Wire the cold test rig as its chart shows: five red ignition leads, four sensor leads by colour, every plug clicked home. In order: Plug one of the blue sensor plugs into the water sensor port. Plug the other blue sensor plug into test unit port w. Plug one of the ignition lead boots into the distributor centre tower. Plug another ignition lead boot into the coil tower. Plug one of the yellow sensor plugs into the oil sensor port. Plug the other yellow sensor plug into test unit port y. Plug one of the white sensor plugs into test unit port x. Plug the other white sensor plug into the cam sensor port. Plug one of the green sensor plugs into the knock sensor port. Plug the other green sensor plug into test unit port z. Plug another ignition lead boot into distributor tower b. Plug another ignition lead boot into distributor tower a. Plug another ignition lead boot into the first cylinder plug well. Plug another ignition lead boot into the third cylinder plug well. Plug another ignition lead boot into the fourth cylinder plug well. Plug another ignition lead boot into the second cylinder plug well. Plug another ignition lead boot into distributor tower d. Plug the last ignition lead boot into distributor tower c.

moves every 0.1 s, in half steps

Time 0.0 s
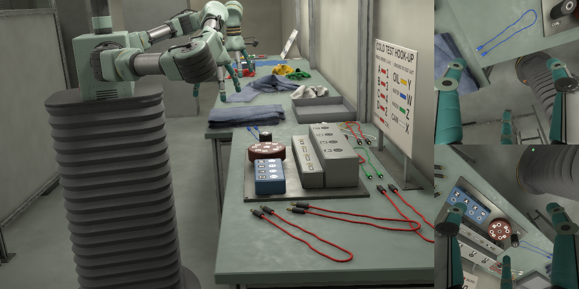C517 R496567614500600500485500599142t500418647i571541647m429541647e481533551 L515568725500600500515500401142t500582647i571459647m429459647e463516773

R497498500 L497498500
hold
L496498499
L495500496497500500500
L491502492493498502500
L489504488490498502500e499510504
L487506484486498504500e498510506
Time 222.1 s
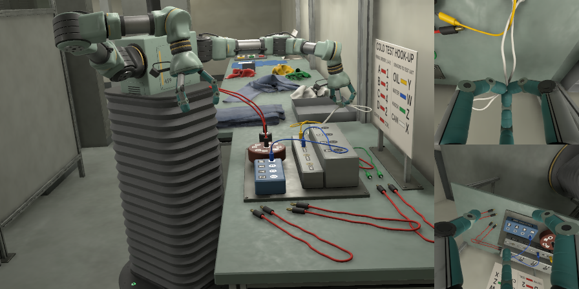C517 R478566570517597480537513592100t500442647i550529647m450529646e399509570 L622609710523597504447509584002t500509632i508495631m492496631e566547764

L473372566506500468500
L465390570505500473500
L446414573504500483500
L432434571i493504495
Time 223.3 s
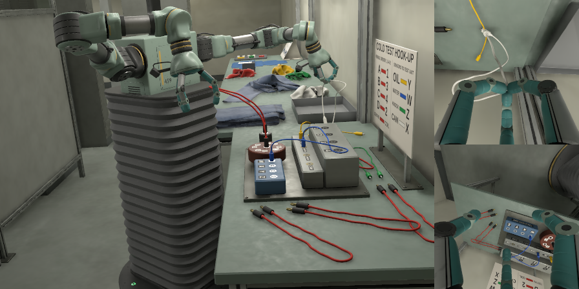C517 R479566570516597480537513592100t500442647i550529647m450529646e399509570 L611586728540591507450515585002t500509632i507496632m492496632e556540786

Lt500496498i495503497m506503497
Li496502497m505502497
Lt500497498i496502498m504502498
Lt500497498i497501498m504501498
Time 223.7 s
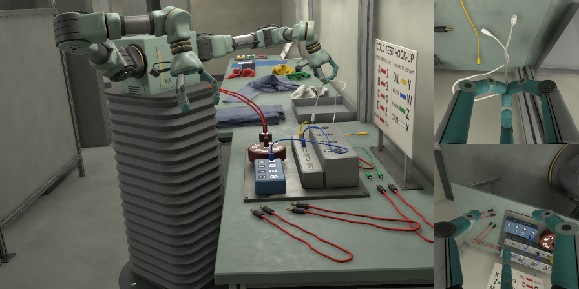C517 R479566570516597480537513592100t500442647i550529647m450529646e399509570 L611586728540591507450515585002t500509632i508496632m492496632e556540786

Lt500498499i498501499m503501499
Lm502501499
Lt500499499i499501499m502501499
hold
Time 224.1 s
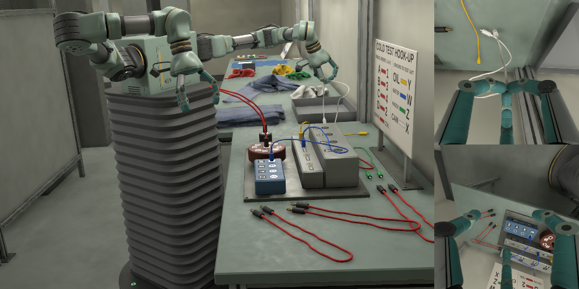C517 R479566570516597480537513592100t500442647i550529647m450529646e399509570 L611586728540591507450515585003t500510633i508495632m492496633e556540786

Lm501500499
hold
hold
Lt500498499i498501499m502501499
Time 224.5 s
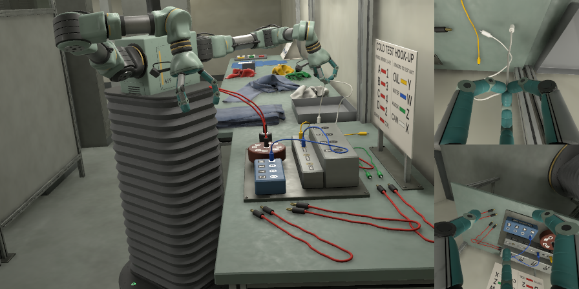C517 R479566570516597480537513592100t500442647i550529647m450529646e399509570 L611586728540591507450515585003t500510633i508495632m492496632e556540786

Lm503501499
hold
hold
Lm502501499
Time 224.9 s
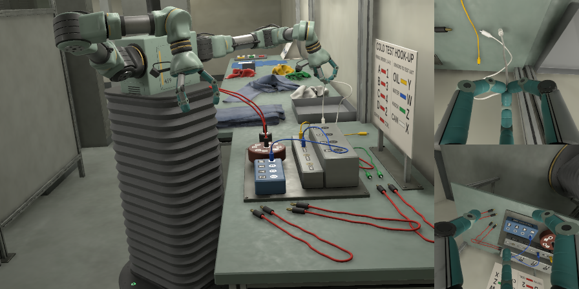C517 R479566570516597480537513592100t500442647i550529647m450529646e399509570 L611586728540591507450515585003t500510633i509495633m492496633e556540786

hold
Lm501501499
Li499501499
Lt500499499
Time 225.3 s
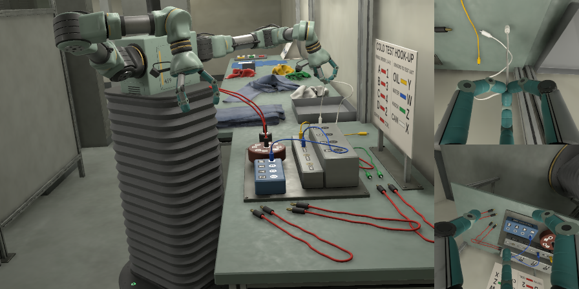C517 R479566570516597480537513592100t500442647i550529647m450529646e399509570 L611586728540591507450515585003t500510633i509495632m492496633e556540786

Lm501500499
hold
hold
hold
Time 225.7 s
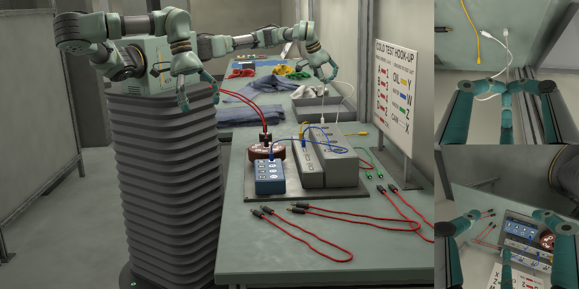C517 R479566570516597480537513592100t500442647i550529647m450529646e399509570 L611586728540591507450515585004t500510633i509495632m492496633e556540786

Lt500498499i498501499m502501499
hold
hold
hold
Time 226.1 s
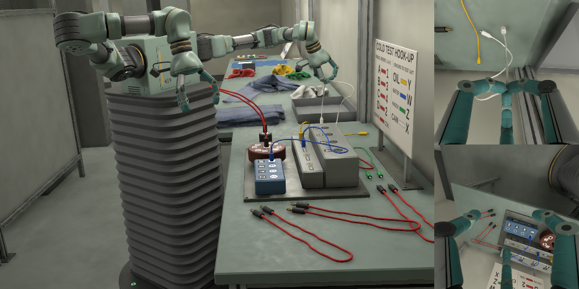C517 R479566570516597480537513592100t500442647i550529647m450529646e399509570 L611586728540591507450515585003t500510633i509495632m492496633e556540786

hold
hold
Lt500499499
hold
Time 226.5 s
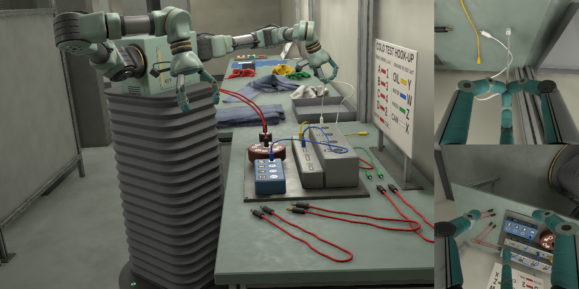C517 R479566570516597480537513592100t500442647i550529647m450529646e399509570 L611586728540591507450515585003t500510633i509495632m492496633e556540786

Lm501500499
hold
hold
Lm502501499
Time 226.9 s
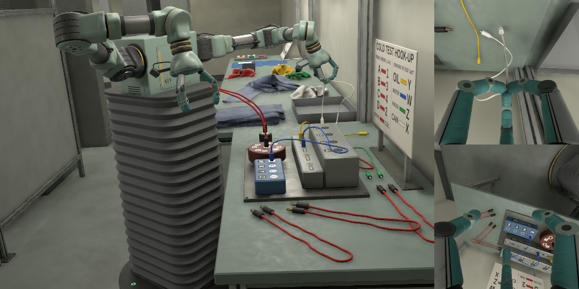C517 R479566570516597480537513592100t500442647i550529647m450529646e399509570 L611586728540591507450515585004t500510633i509495632m491496633e556540786

Lt500498499
hold
hold
hold
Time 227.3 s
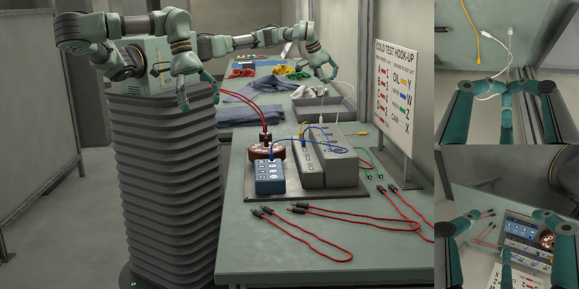C517 R479566570516597480537513592100t500442647i550529647m450529646e399509570 L611586728540591507450515585003t500510633i508495632m492496633e556540786

Lt500499499
hold
hold
hold
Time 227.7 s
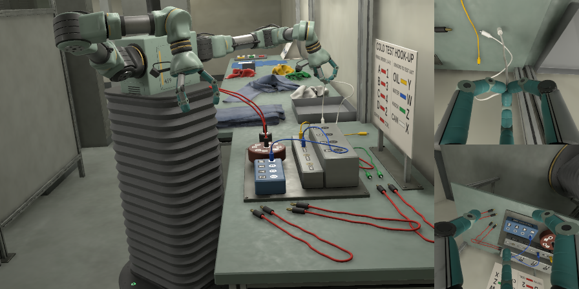C517 R479566570516597480537513592100t500442647i550529647m450529646e399509570 L611586728540591507450515585003t500510633i509495632m492496633e556540786

Lm501500499
hold
Li499501499
hold
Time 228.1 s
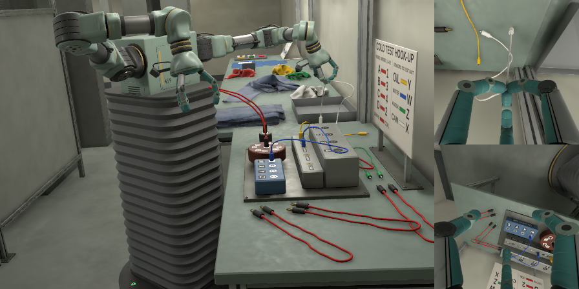C517 R479566570516597480537513592100t500442647i550529647m450529646e399509570 L611586728540591507450515585004t500510633i509495632m491495633e556540786

Li498501499m502501499
Lt500498499m503501499
Li497502499
hold
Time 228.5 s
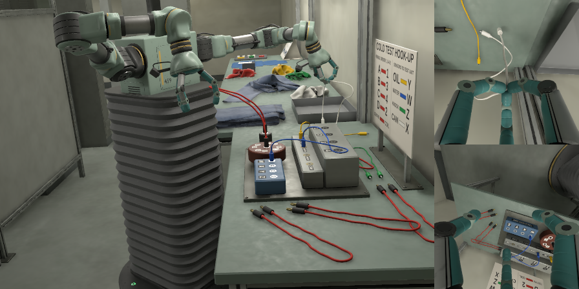C517 R479566570516597480537513592100t500442647i550529647m450529646e399509570 L611586728540591507450515585003t500510633i508495633m492496633e556540786

Li498501499
Lm502501499
hold
Li499501499
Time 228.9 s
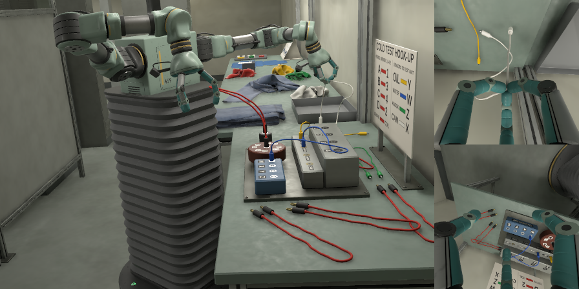C517 R479566570516597480537513592100t500442647i550529647m450529646e399509570 L611586728540591507450515585003t500510633i508495633m492496633e556540786

Lt500499499
Lm501500499
hold
hold
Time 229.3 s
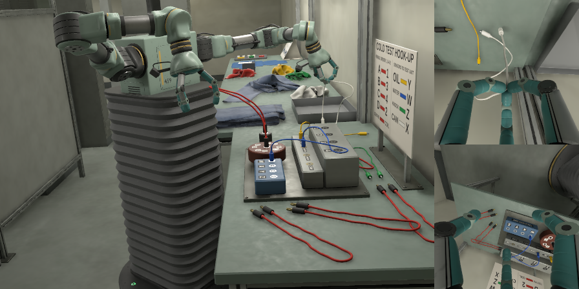C517 R479566570516597480537513592100t500442647i550529647m450529646e399509570 L611586728540591507450515585004t500510633i509495633m492496633e556540786

hold
hold
hold
hold
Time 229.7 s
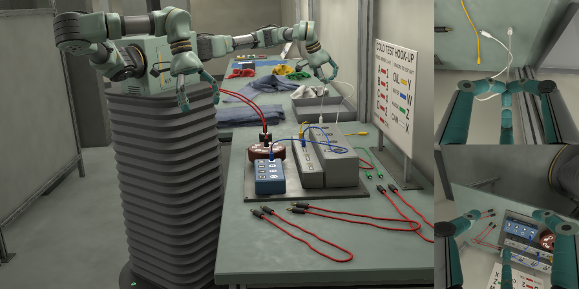C517 R479566570516597480537513592100t500442647i550529647m450529646e399509570 L611586728540591507450515585004t500510633i509495633m492495633e556540786

L467504524499500504500
L440516546499500507500
L425542557497498513500
L439568550496498517500
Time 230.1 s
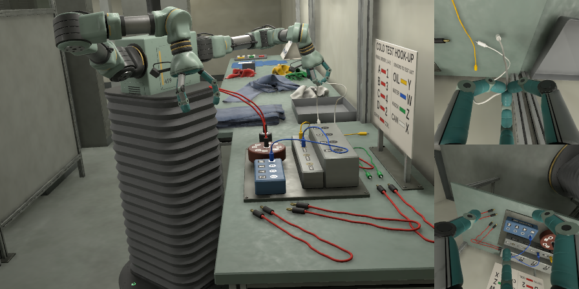C517 R479566570516597480537513592100t500442647i550529647m450529646e399509570 L604588733537593507449514585004t500510633i509495633m492495633e552541792

L474602531495500525500
L512626513496500526500
L551640499496500526500
L575642492495500525500
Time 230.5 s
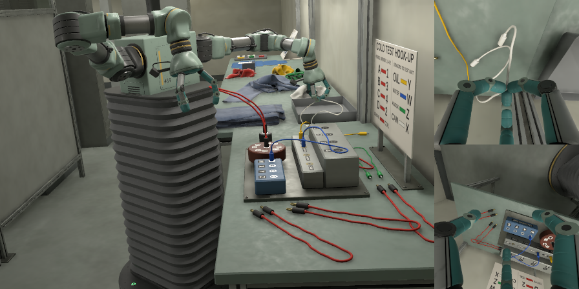C517 R478566570517597480537513592100t500442647i550529647m450529646e399509570 L603607736524597505447509584004t500510633i509495633m492495633e551544793

L584634490495500525500e553536416
L584622490495500522500
L576602491496500517500
L565584492497500513500
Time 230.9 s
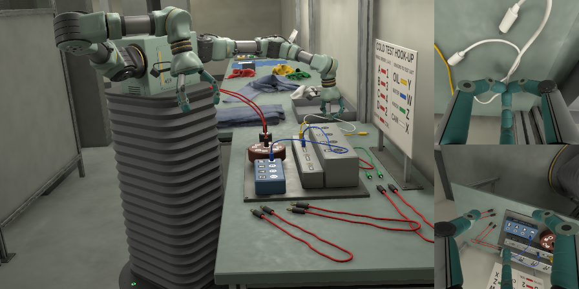C517 R479566570516597480537513592100t500442647i550529647m450529646e399509570 L618630735509600502446503584004t500510633i509495633m492495633e559550779

L548560493497500510500
L532540496i499501500
L518520497497500503500t500503500i503499500m497498500
L506508500t500511500i509495500m491494500
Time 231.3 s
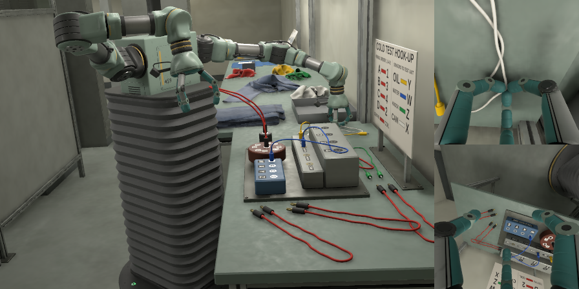C517 R479566570516597480537513592100t500442647i550529647m450529646e399509570 L623637734505600501446502584005t500510633i509495633m491495633e563555770

Lt500515500i513493500m487492500
Lt500512500m489493500
Li507496500m493496500
hold
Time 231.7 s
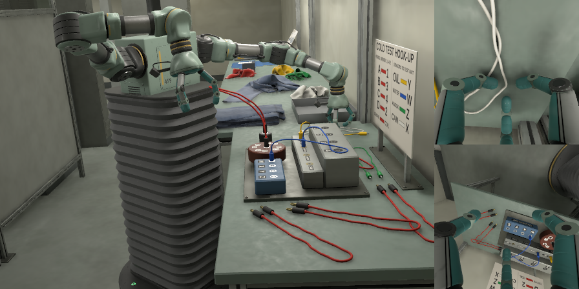C517 R479566570517597480537513592100t500442647i550529647m450529646e399509570 L623637734505600501446502584034t500525633i522488633m478487633e563556769

hold
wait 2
Lt500503500i503498500m497499500
L497488500t500508503i510494506m490494506
L497482500t500513511i516491514m484491514
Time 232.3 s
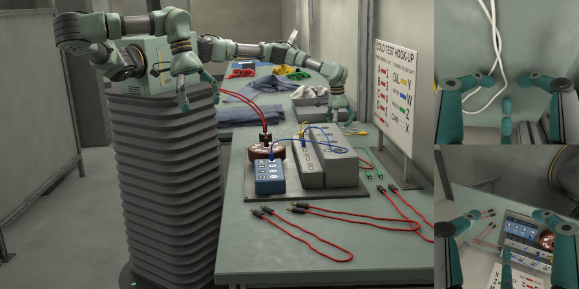C517 R479566570516597480537513592100t500442647i550529647m450529646e399509570 L623637734505600501446502584048t500531635i529484636m472484637e563556769

L497476500t500515512m486492512
L497474500t500511509i509495508
L498476499i507495504
L498474499
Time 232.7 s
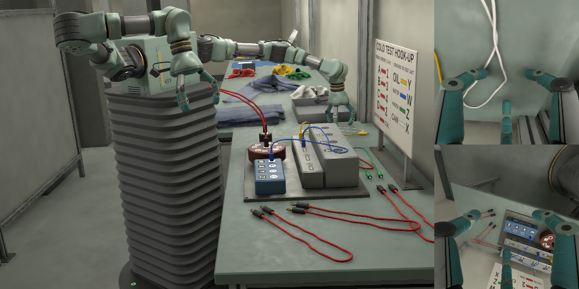C517 R479566570516597480537513592100t500442647i550529647m450529646e399509570 L624633734505600501446502584075t500544647i540477647m461477646e563554770

L497472500i500499500
L496470499t500501499i499501499
L490454497t500501500
L481436492
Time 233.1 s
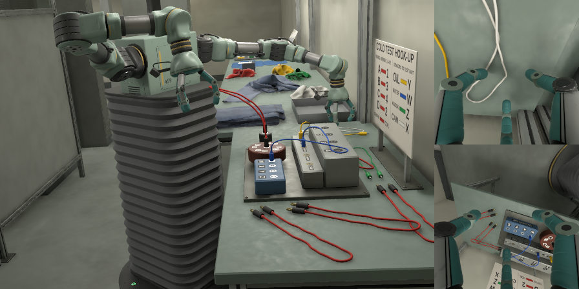C517 R479566570516597480537513592100t500442647i550529647m450529646e399509570 L623630734505600501446502584075t500545646i539477647m460477646e563552771

L476418488
L473416488
L481436492
hold
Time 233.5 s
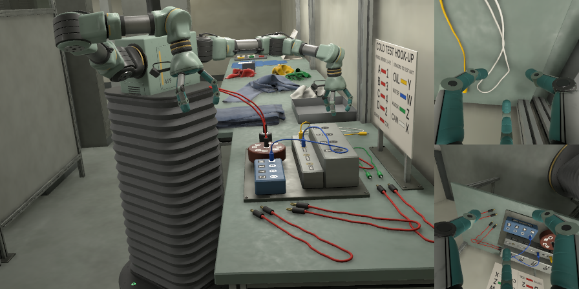C517 R479566570516597480537513592100t500442647i550529647m450529646e399509570 L620617732506600500446503584075t500545647i539477647m460477646e562548775

L494486500502500501500
hold
hold
L497498500
L496484499
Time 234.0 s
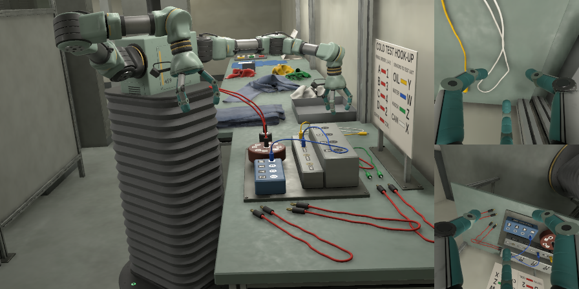C517 R479566570516597480537513592100t500442647i550529647m450529646e399509570 L620616732505600501446502584075t500545647i539477647m460477646e562547775

L496462499
L494424495498504499500
L488386490498512499500
L478358479498520496500e499450502
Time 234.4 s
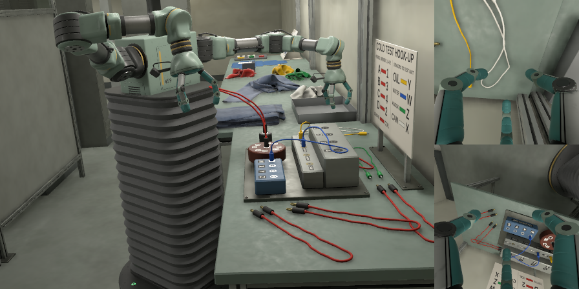C517 R479566570516597480537513592100t500442647i550529647m450529646e399509570 L619610731505600501447502585075t500545647i539477647m460477646e561544776

L466346469498528496500e500446500
L455350457500532494500e501442493
L444358445500538494500e501450490
L435374434498540493500e503456484
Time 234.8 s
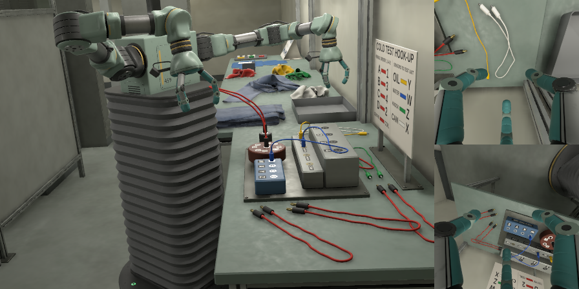C517 R479566570516597480537513592100t500442647i550529647m450529646e399509570 L613584725508600498463505593075t500545647i539477647m460477646e561535777

L427386425498544493500e505458478
L421402417499546492500
L413416411501550490500
L409432407501552490500
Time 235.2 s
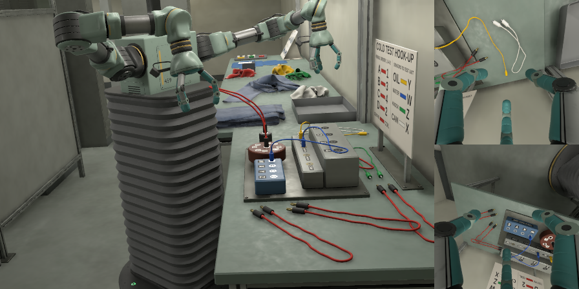C517 R479566570516597480537513592100t500442647i550529647m450529646e399509570 L602567712513599495487506599075t500545647i539477647m460477646e561529774

L404446403501552490500
L404462403502552488500
L402476402502554488500
L404492403503556487500
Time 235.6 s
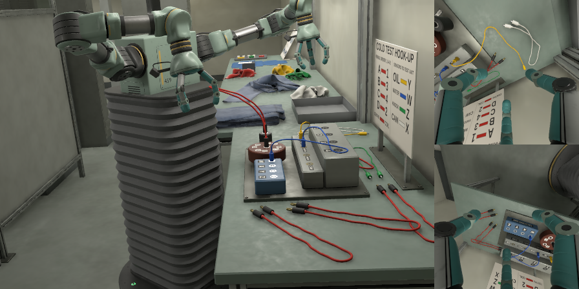C517 R479566570516597480537513592100t500442647i550529647m450529646e399509570 L587560696517598492517505598075t500545647i539477647m460477646e563524766

L409508407503558487500
L423524421503552487500
L443534444502542488500
L465532467501528493500
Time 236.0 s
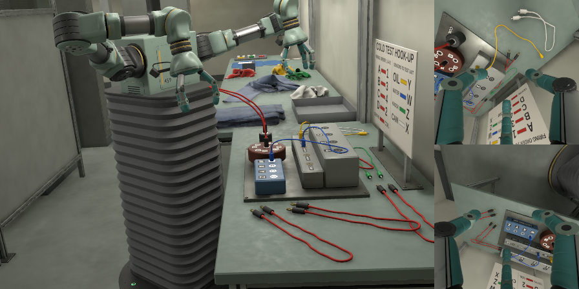C517 R478566570516597480537513592100t500442647i550529647m450529646e399509570 L575563682522597488545501589075t500545647i539477647m460477646e566524757

L483520486
hold
hold
hold
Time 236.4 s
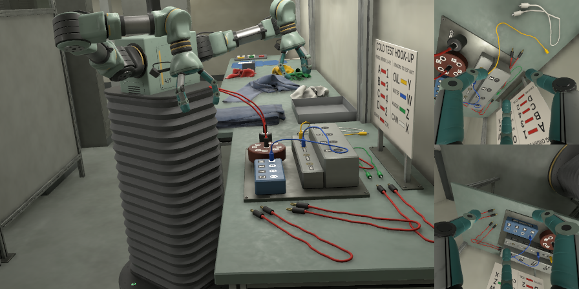C517 R478566570517597480537513592100t500442647i550529647m450529646e399509570 L573566680522597487551500586075t500545647i539477647m460477646e567525756

hold
hold
L497498503
L499498504
hold
L500498503
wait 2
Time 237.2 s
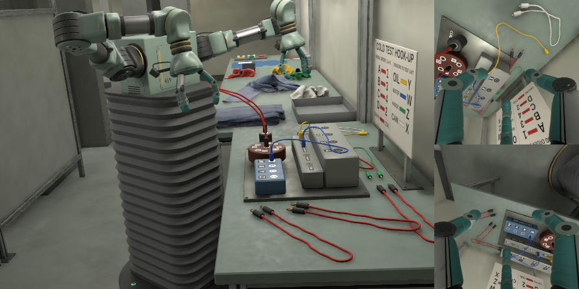C517 R478566570517597480537513592100t500442647i550529647m450529646e399509570 L573566680522597487551500586075t500545647i539477647m460477646e567526756

R499494502 L499494502
R499480502e506486500 L499480502e501486496
R497462503e506468500 L499462502e501468496
R497442503e504448501 L499442502e501448496
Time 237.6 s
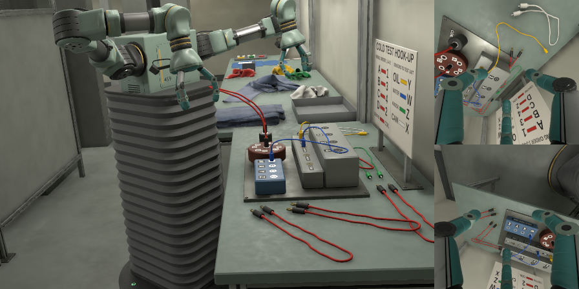C517 R479563570516597480537513592100t500442647i550529647m450529646e399507570 L573562680522597487551500586075t500545647i539477647m460477646e567524756

R497430503e504438501 L496430502e500438494
R499430502e504438501 L496430502e500438494
R499436502e506444500 L497436503e501442496
R499442502e507446498 L499444502e501446496
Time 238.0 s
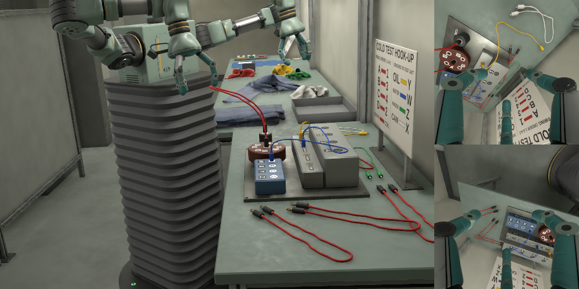C517 R478553570517597480537513592100t500442647i550529647m450529646e399497570 L573553680522597487551500586075t500545647i539477647m460477646e566514756

R499454502e505450497 L499454502e503452497
R499468502e505464497 L499468502e504466498
hold
hold
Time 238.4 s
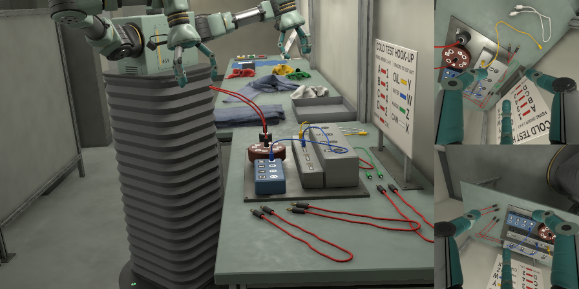C517 R479547570516597480537513592100t500442647i550529647m450529646e399491570 L573547680522597487551500586075t500545647i539477647m460477646e567507756

hold
hold
hold
hold
B501499500
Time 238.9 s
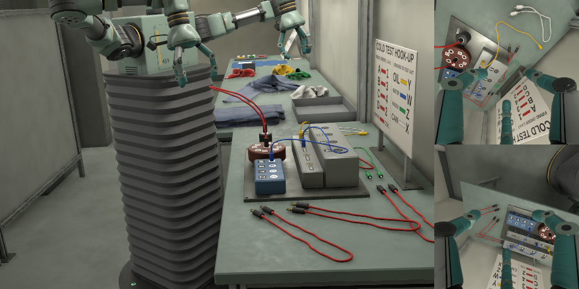C517 R479547570517597480537513592100t500442647i550529647m450529646e399491570 L573547680522597487551500586075t500545647i539477647m460477646e566507756

B507492498
R497498500 B515482496
B524470494
B532461493
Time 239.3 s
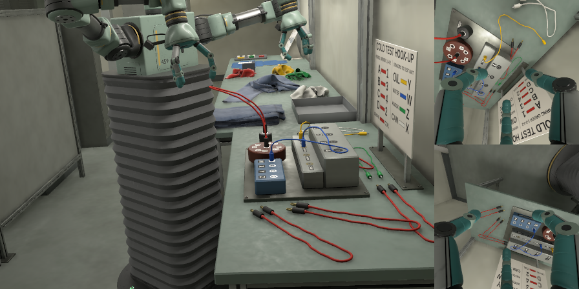C517 R477547561516596479537514592100t500442647i550529647m450529646e398491562 L573547670522597486552501586075t500545647i539477647m460477646e567507746

B538453491
B542449490
B542448490
B541450490
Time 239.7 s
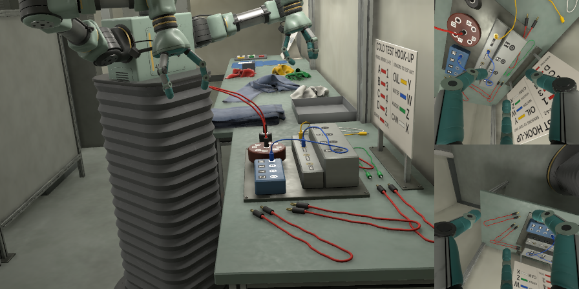C517 R473548534516597480540512591100t500442647i550529647m450529646e393491538 L571547641522597487554500584075t500545647i539477647m460477646e567507718

B538454491
B533460492
B525469494
B516480496
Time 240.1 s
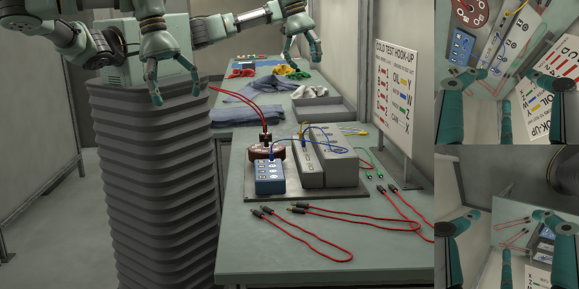C517 R468548510515597480542512590100t500442647i550529647m450529646e389491518 L568547615522597486556499583075t500545647i539477647m460477646e567507694

B508491498
hold
hold
hold
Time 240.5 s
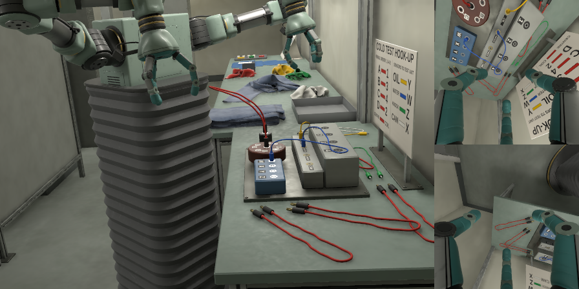C517 R468547511515596479542513590100t500442647i550529647m450529646e388490515 L569547616521597485556500583075t500545647i539477647m460477646e567507691

hold
hold
hold
hold
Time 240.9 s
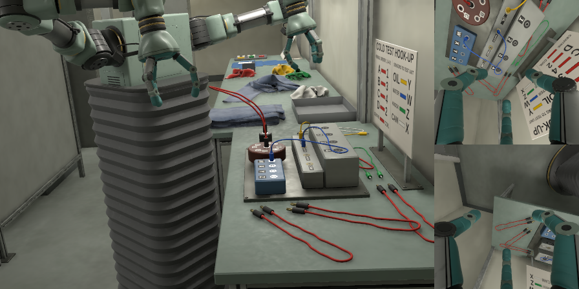C517 R468548509515597479542513590100t500442647i550529647m450529646e388491515 L569547614521597486556500583075t500545647i539477647m460477646e567507690

hold
hold
hold
L499498502
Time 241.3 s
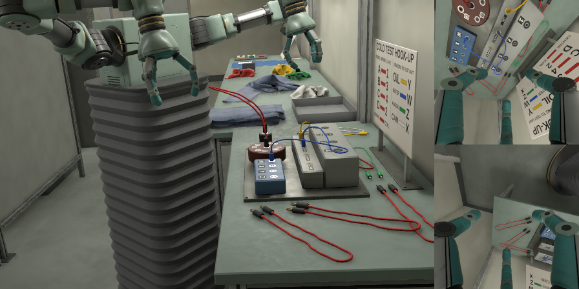C517 R468547510515597479542513590100t500442647i550529647m450529646e388491515 L569547615521597486556500583075t500545647i539477647m460477646e567507690

hold
L497494500t500496497i496502497m505503495
L497474503t500491492i490506488m512507486
L499448507501502498500t500488488i489506487m511507488
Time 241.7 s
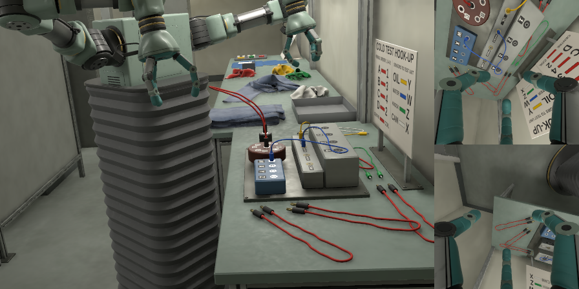C517 R468547510515597479542513590100t500442647i550529647m450529646e388491515 L569545614521597486556500583057t500538641i532482639m470482637e567507690

L508410515501508496500t500488489i490506490m510506492
L515382526504516493500t500491494i491505496m509505498
L529368543505524488500i491505499m506503499
L539370559507528485500t500497499i495503499m505503499
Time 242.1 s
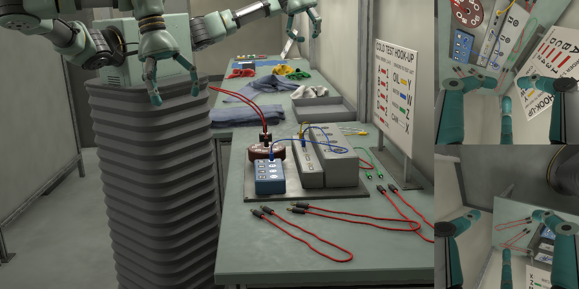C517 R468547510515597479542513590100t500442647i550529647m450529646e388491515 L572528619524596485563496578035t500527633i521488633m479488633e564498692

L552384575510532482500t500496500i496502500m503502500e475454545
L561402589511534481500t500495500e473462556
L571426599511536481500t500497499i499501499m501500499e474478567
L577446607514536480500t500496498i496502497m504502497e479500571
